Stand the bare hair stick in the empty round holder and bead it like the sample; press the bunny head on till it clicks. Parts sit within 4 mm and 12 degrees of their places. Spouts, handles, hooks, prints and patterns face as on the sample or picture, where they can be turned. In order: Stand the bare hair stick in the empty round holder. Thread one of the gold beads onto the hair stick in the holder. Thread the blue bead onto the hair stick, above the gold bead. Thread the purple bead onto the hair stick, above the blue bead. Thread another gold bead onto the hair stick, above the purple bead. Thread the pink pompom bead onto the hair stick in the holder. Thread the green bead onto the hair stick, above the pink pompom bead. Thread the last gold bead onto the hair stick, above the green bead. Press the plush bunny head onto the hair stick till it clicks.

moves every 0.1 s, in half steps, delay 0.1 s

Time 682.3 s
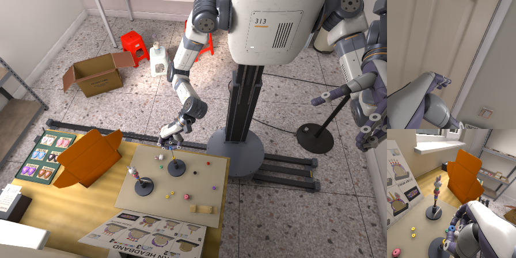C557 R466705357497593463400500507004t518533606i519559608m506544567r490541560l479540554e472686450 L564589310419546464472525593096t515512623i521394624m504394625r487393622l472396602e634647357

R500506500
R500508500
R500508500
R500508500
R500508500
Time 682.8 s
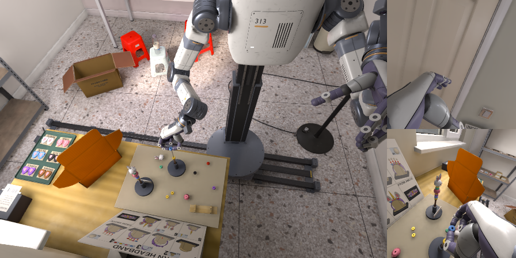C557 R466707357497593463400500507004t518533606i519559608m506543568r490541561l479540555e472687450 L564589310419546464472525593096t515512623i521394624m504394625r487393622l472396602e634647357

R500510500
R500512500
R500510500
hold
hold
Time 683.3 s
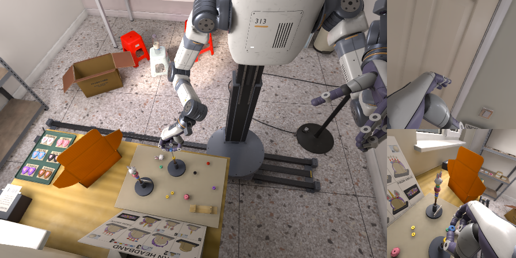C557 R466709357497593463400500507004t518533606i519559608m506543568r490541561l479540555e473687451 L564589310419546464472525593096t515512623i521394624m504394625r487393622l472396602e634647357

hold
R502510501
R502520501
R502532501
R500538500e501498510
R500546500e501498512
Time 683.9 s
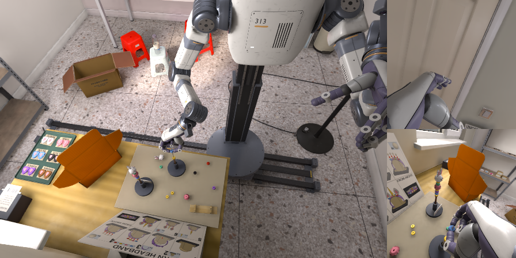C557 R466714357497593463400500507004t518533606i519559608m506543568r490541561l479540555e473687453 L564589310419546464472525593096t515512623i521394624m504394625r487393622l472396602e634647357

R500546500
R500544500
R500538500
R500530500
R500520500
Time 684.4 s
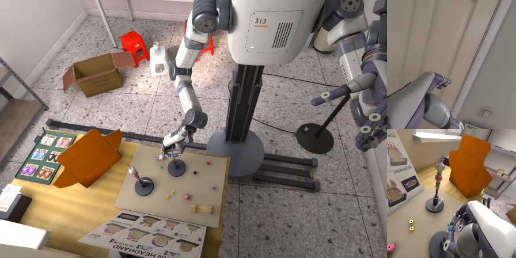C557 R466724357497593463400500507004t518533606i519559608m506543568r490541561l479540555e475687454 L564589310419546464472525593096t515512623i521394624m504394625r487393622l472396602e634647357

R500510500
hold
hold
Rt500501500
Ri500499500
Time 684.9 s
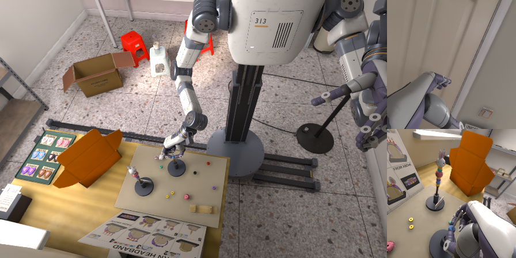C557 R466726357497593463400500507004t518533606i519559608m506543568r490541561l479540555e475687454 L564589310419546464472525593096t515512623i521394624m504394625r487393622l472396602e634647357

Rt500499500i500501500
Rt500497500i500503500
Rt500495500i500505500
Rt500494500i499506499m500500503r500500502l500500502
Rt500498500m500500505
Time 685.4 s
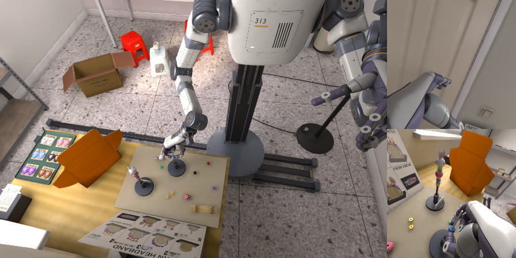C557 R466726357497593463400500507010t518529606i519563608m506543568r490541561l479540555e475687454 L564589310419546464472525593096t515512623i521394624m504394625r487393622l472396602e634647357

Ri499502500m500500505
R501498503r500500502l500500502
R507488513498500499500m500500502
R516480525i500499500r500500502
R535484528497500501500e508498523
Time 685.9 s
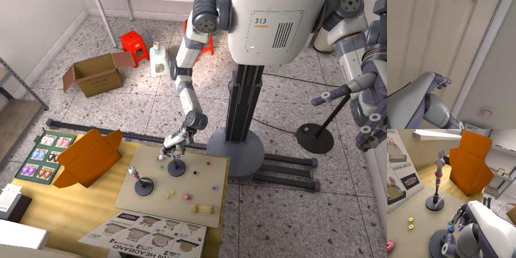C557 R467725358498593462400500507012t518528606i517566608m506543574r490541564l478540558e475687457 L564589310419546464472525593096t515512623i521394624m504394625r487393622l472396602e634647357

R555498521497500501500r500499501l501499501e522504514
R574516502496500500500r500499501e540516497
R587532481496502500500e557524479
R593544459496502500500e564526457
R591550445496500500500e561524442
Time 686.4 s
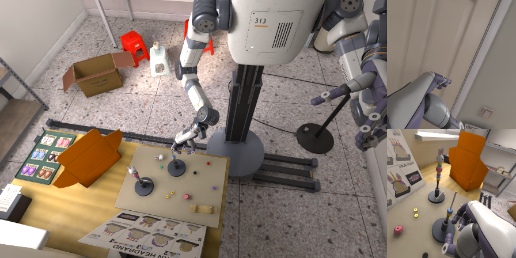C557 R483728359497591460400500507012t518528606i518566608m506543574r490540565l479539559e486690454 L564589310419546464472525593096t515512623i521394624m504394625r487393622l472396602e634647357

R585554435496498500500e535518423
R581556430496498500500e514510407
R573556424496500500500e522506405
R568556425496500500500e544504415
R561552429496500500500
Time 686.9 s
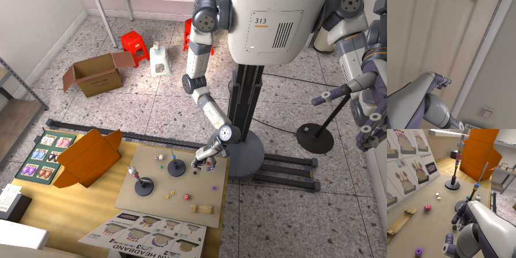C557 R503741342497590456400500507012t518528606i518566608m506543574r490540565l479539559e495693433 L564589310419546464472525593096t515512623i521394624m504394625r487393622l472396602e634647357

R553546440496498500500
R536540458
R521534475498500499500
R508520489498500499500
hold
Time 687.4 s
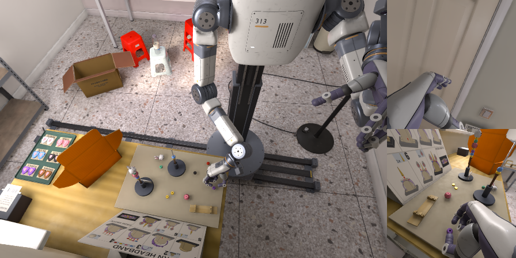C557 R513751330496589454400500507012t518528606i518566608m506543574r490540565l479539559e503693423 L564589310419546464472525593096t515512623i521394624m504394625r487393622l472396602e634647357

hold
hold
R493510501
R487520502
R486524501
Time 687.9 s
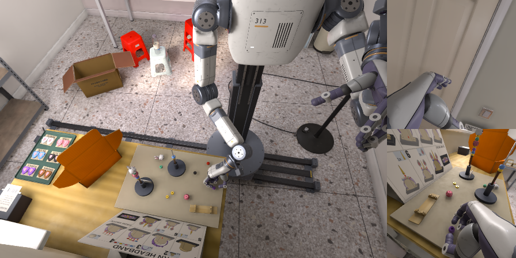C557 R512753330497588453400500507012t518528606i518566608m506543574r490540565l479539559e503693423 L564589310419546464472525593096t515512623i521394624m504394625r487393622l472396602e634647357

R491522500
R496516500
R500510500
R500504500
R500502500
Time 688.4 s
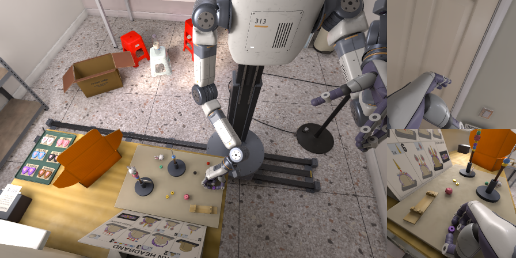C557 R510757330497588453400500507012t518528606i518566608m506543574r490540565l479539559e503693423 L564589310419546464472525593096t515512623i521394624m504394625r487393622l472396602e634647357

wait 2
Rt500505500i501495500
hold
Ri500495500
Ri500495500
Rt499501500i499499500
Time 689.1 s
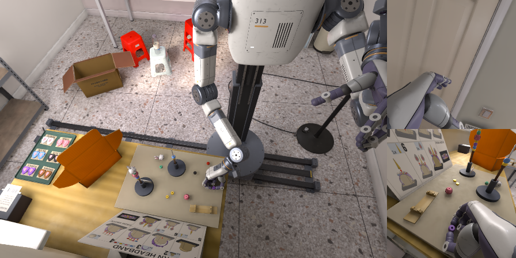C557 R511757330497588453400500507006t518532607i518561608m506543574r490540565l479539559e503693423 L564589310419546464472525593096t515512623i521394624m504394625r487393622l472396602e634647357

Rt499499499i500498499
Rt500501498i501497498m500500497r500500497l500500498
hold
R500498500t501504499i501496499m500500497l501500497
R500492500t500502500m500500497r500500497
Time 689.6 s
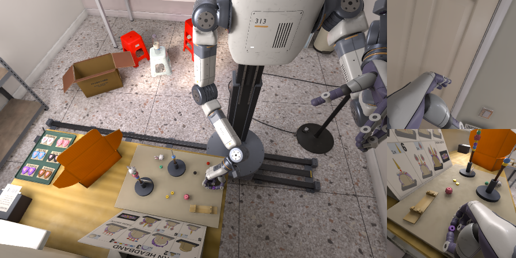C557 R510757330497588453400500507005t518532606i519560607m506543571r491540563l479539557e503693423 L564589310419546464472525593096t515512623i521394624m504394625r487393622l472396602e634647357

R495480504t500501500i500498500m500500497l500500498
R490466510i500498499r499501498l500501498
R478450520501502498500e470502527
R463434530e457502538
R449420539500502500500e437498541
